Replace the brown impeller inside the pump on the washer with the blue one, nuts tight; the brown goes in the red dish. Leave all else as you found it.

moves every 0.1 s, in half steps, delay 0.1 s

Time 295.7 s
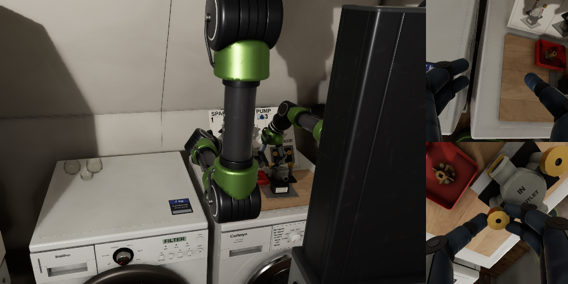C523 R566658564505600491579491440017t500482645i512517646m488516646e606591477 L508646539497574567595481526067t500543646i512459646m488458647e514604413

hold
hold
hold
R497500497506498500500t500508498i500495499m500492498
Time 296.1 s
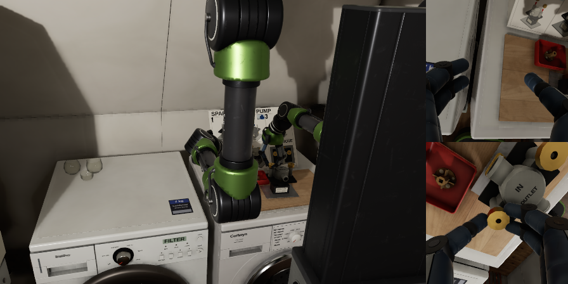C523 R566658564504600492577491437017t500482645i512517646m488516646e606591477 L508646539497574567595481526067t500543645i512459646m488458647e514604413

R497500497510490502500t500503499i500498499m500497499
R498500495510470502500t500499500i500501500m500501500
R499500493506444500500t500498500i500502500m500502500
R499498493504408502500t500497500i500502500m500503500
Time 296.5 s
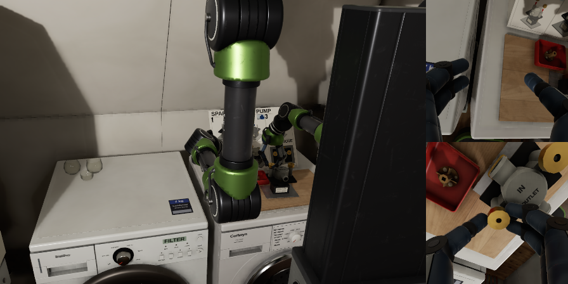C523 R566658564505600496585494447021t500480645i512519646m488518646e607592476 L508646539497574567595481526067t500543646i512459646m488458647e514604413

R500496494502376501500t500496500i500503500m500504500
R502494496502354501500t500494500i500506500m500506500
R502494496501344503500m500506500
R502494494501340503500
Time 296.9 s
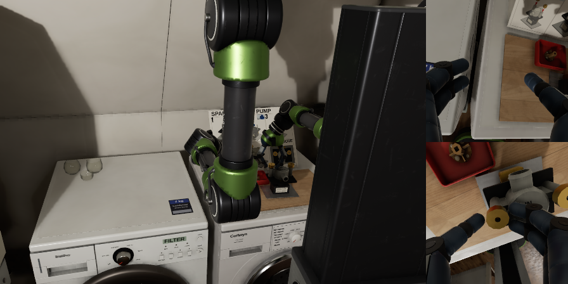C523 R566658564507600502598493516032t500474645i512524646m488523646e606587484 L508646539497574567595481526067t500543645i512459646m488458647e514604413

R502494494501340503500
R504494495502338501500
R504494495503338499500
R505494493503338499500m500501501
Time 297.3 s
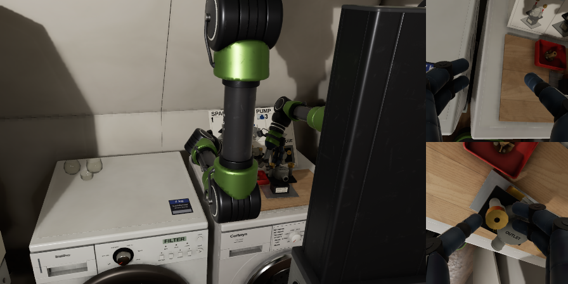C523 R567658564502600509550492586035t500473645i512526646m488526646e601576495 L508646539497574567595481526067t500543645i512459646m488458647e514604413

R505496493502340496500
R506496496502340494500
R505494498501340492500
R504494500501338492500
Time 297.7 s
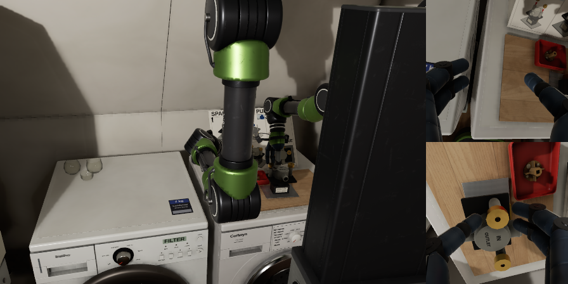C523 R567658564495599510466489593036t500473645i512526646m488527647e595569500 L508646539497574567595481526067t500543646i512459646m488458647e514604413

R504496500499338491500
R504496502499338491500
R504496502500338489500
R501496503499338491500
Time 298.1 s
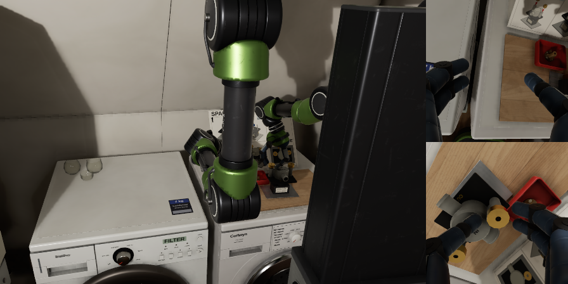C523 R567658564492600503406491533036t500473645i512526646m488527647e592574494 L508646539497574567595481526067t500543646i512459646m488458647e514604413

R501498503501338492500
R499498502502338494500
R499498502504338495500
R499496502503338497500
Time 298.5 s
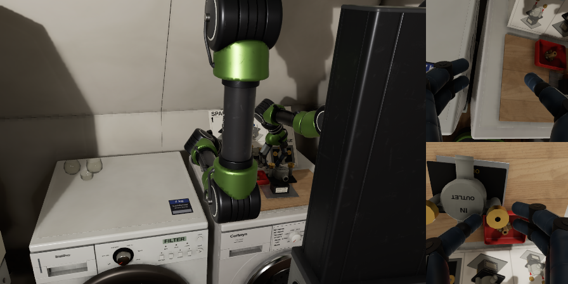C523 R567658565494600496415493448036t500473645i512526646m488527647e595584483 L508646539497574567595481526067t500543646i512459646m488458647e514604413

R499498502505342498500
R499498502504364500500
R499498502506392500500
R499496502506430502500
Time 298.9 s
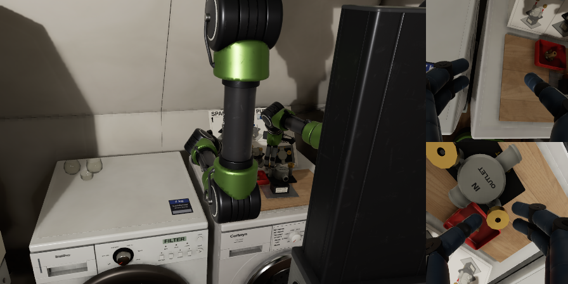C523 R566658565499600493476493403036t500473645i512526646m488527647e601591475 L508646539497574567595481526067t500543646i512459646m488458647e514604413

hold
hold
hold
hold
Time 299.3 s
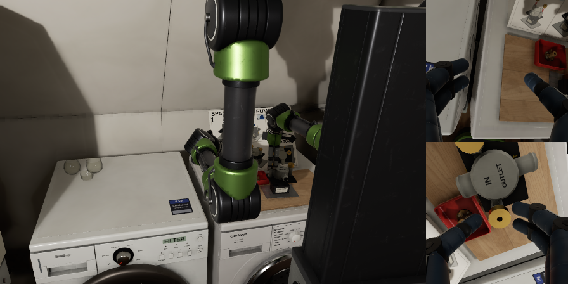C523 R566658565499600494492494401036t500473645i512526646m488527647e603592473 L508646539497574567595481526067t500543646i512459646m488458647e514604413

hold
Rt500503501i500497501m500495500
Rt500504501i500491501m500494500
Rt500504500i500496500m500494499
Rt500506500i500494500m500494500
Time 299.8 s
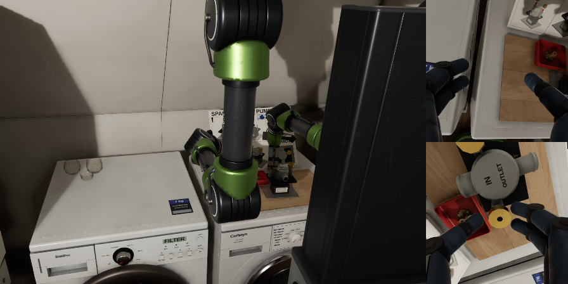C523 R566658565499600495492495401028t500476646i512521647m488522647e603592473 L508646539497574567595481526067t500543645i512459646m488458647e514604413

Rt500502499i500498499m500499499
Rt500505498i500495498m500497499
Rt500508497i500492497m500494498
Rt500511496i500489497m500492498
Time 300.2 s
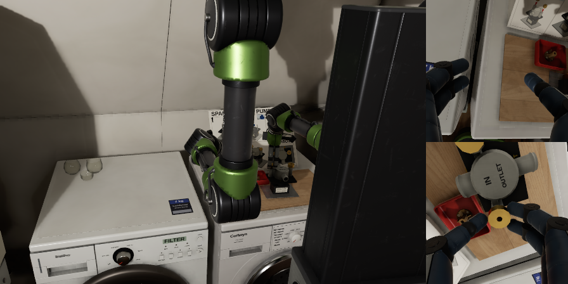C523 R566658565499600495492494401021t500481644i512520646m488518646e603592473 L508646539497574567595481526067t500543646i512459646m488458647e514604413

R500498500500504500500t500505498i500492498m500496499
R503498499500522500500t500505499i500491498m500496499
R503498499500548500500
R505500498500584500500t500507498i500490497m500495498
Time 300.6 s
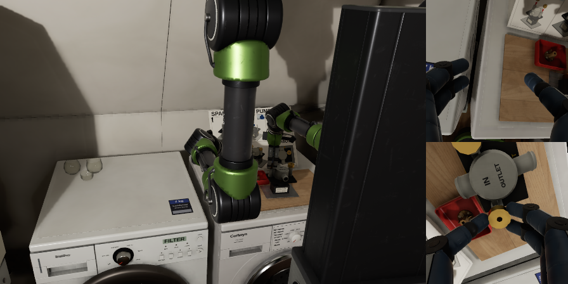C523 R566658565499600494482494402018t500482644i512519647m488517646e602592473 L508646539497574567595481526067t500543646i512459646m488458647e514604413

R505500498500614500500t500508497m500494498
R506500496500634500500t500510496i500490496m500493497
R506500496501644498500t500506498i500493498m500496499
R507498494501648498500t500507498i500493498m500495499
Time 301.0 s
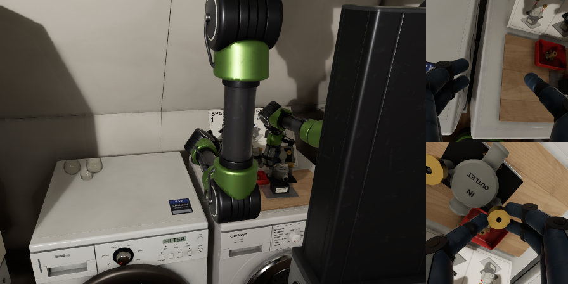C523 R567658565494600496425493434018t500482644i512518646m488516645e597587480 L508646539497574567595481526067t500543646i512459646m488458647e514604413

R507498494501650498500t500509497i500492497
R506498492500650500500t500510496i500490497m500493498
R506498492500650500500
R505498489499650502500
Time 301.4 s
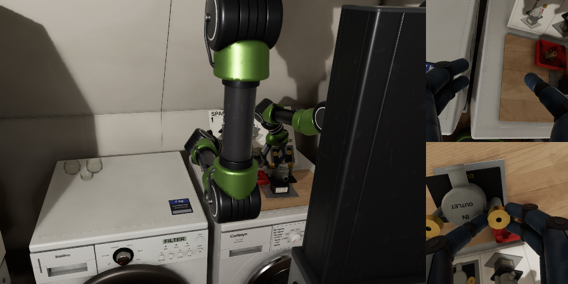C523 R567658564493600502401493510017t500482644i512518646m488516646e592577491 L508646539497574567595481526067t500543645i512459646m488458647e514604413

R505498489498650504500
R503498488498650504500
R502498490498650506500
R500498489496650505500
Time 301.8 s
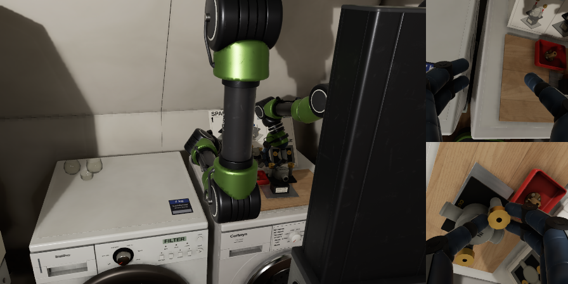C523 R567658564496600508439491579017t500483644i512518646m488516646e592568500 L508646539497574567595481526067t500543645i512459646m488458647e514604413

R500498489495650507500
R497498490493650506500
R497498492493650506500
R497498492494648504500
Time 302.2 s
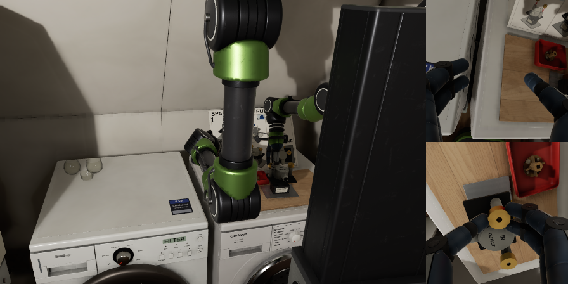C523 R567658563501600509516491598017t500483644i512518647m488517646e597571499 L508646539497574567595481526067t500543645i512459646m488458647e514604413

R496498494494648504500
R496498494496650505500
R495498496496650505500
R497498497498650504500
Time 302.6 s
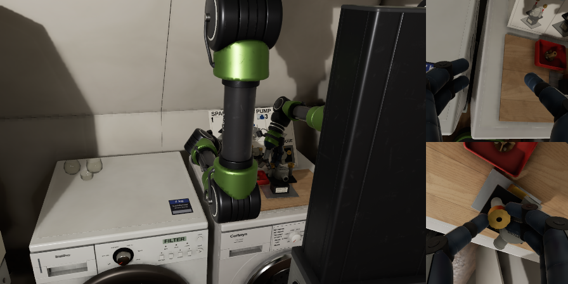C523 R566658563506600504582493556017t500483644i512518647m488516646e604582490 L508646539497574567595481526067t500543645i512459646m488458647e514604413

R496498498498650504500
R498498499500650504500
R498498499502648505500
R497498501503628503500
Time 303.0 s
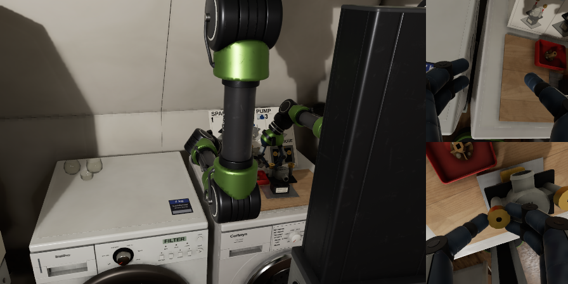C523 R566658563506600497597493479017t500482644i512518647m488516646e607590479 L508646539497574567595481526067t500543645i512459646m488458647e514604413

R497498501503602503500
R497498501504566502500
hold
R498498499504514502500
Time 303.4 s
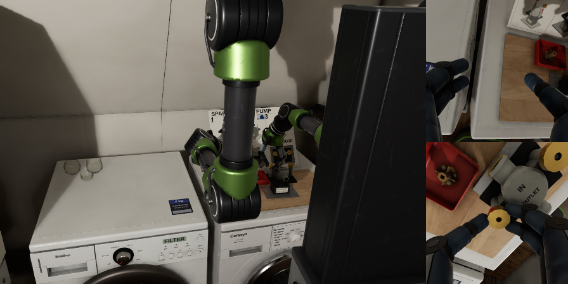C523 R566658564504600496578494438017t500483644i512518647m488516646e607593474 L508646539497574567595481526067t500543645i512459646m488458647e514604413

hold
R498498499
hold
Rt500507498i500492497m500495498
R498498499503496499500t500502499i500497499m500498499
R498498499503490499500t500499500i500501500m500501500
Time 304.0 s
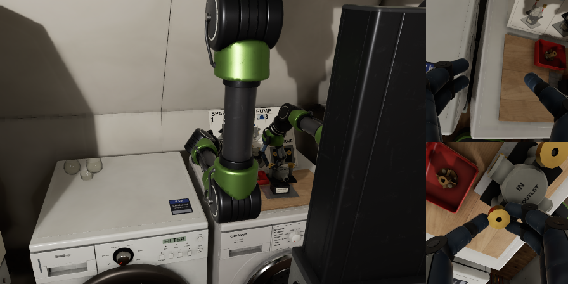C523 R566658564504600496577495437018t500482644i512518647m488517646e607593474 L508646539497574567595481526067t500543646i512459646m488458647e514604413

R499498497503470499500t500498500i500502500m500502500
R500498496500444500500t500497500i500503500m500503500
R502496494500408500500t500496500i500503500m500504500
R504494495500376500500t500494501i500506500m500506501
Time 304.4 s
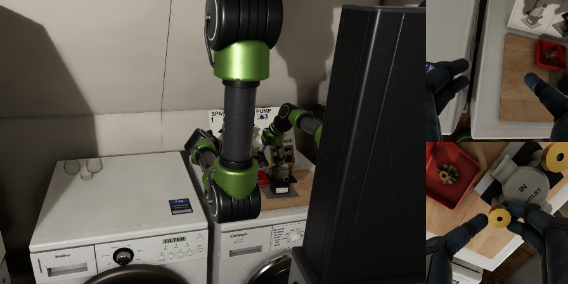C523 R566658563505600497588494452024t500480644i512522647m488519646e607592476 L508646539497574567595481526067t500543645i512459646m488458647e514604413

R504494495502354501500t500495501i500504500m500505501
R504494495501344503500t500496501m500504500
R502496494501340503500
R504496495499340502500
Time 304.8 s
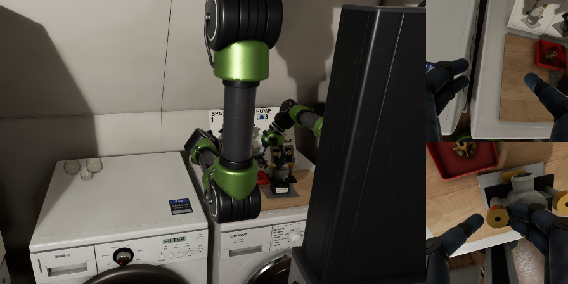C523 R567658563506600503596493527034t500474645i512526647m488525646e605585486 L508646539497574567595481526067t500543646i512459646m488458647e514604413

R504496495500340500500m500501500
R505496493501340498500
R505494493501338498500
R507494494502338496500
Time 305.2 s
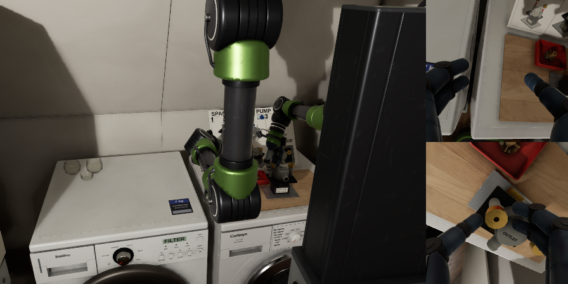C523 R567658563502600508540492591035t500474645i512526647m488526646e599574497 L508646539497574567595481526067t500543645i512459646m488458647e514604413

R506494496502338496500
R505496498500338494500
R504496500501338492500
R504496500499338491500
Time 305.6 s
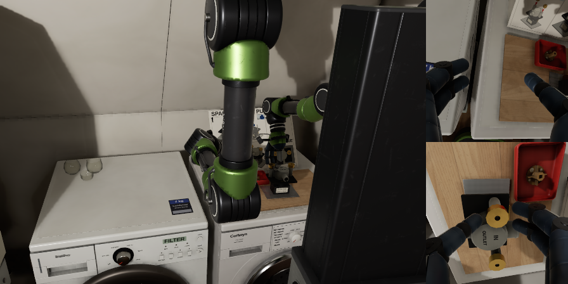C523 R567658564495599509455490589035t500474645i512526647m488526646e593569500 L508646539497574567595481526067t500543645i512459646m488458647e514604413

R504496502499338491500
R503496503499340491500
R503498503501338492500
R503498503500338494500
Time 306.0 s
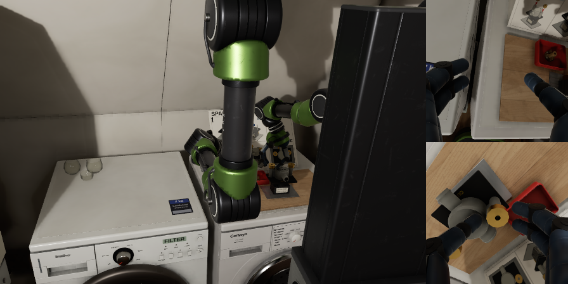C523 R567658564492600502403492522035t500474645i512526647m488526646e592577491 L508646539497574567595481526067t500543645i512459646m488458647e514604413

R501498503502338494500
R499496502503338497500
R500498500505338498500
R498498499505342498500
